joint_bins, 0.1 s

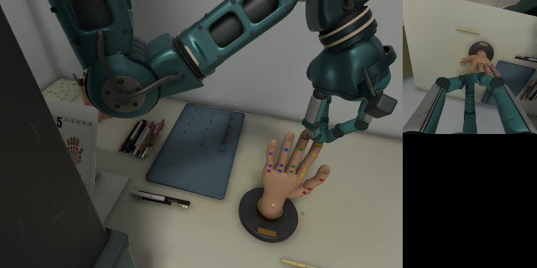R joints 62 1 124 -28 -89 -143, 192 -333 282, 2 -10 -100, 29 95 -9, 0, tips 0 -5 151, 7 4 151, -6 3 152. Torso joints 837. Base. Camera -163 -214 553, 72 19 -67, 28 -96 3

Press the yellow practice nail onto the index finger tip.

128 128 126 128 130 129 36 128 128 128 128 128 128 128 128 128 128 128 128 128
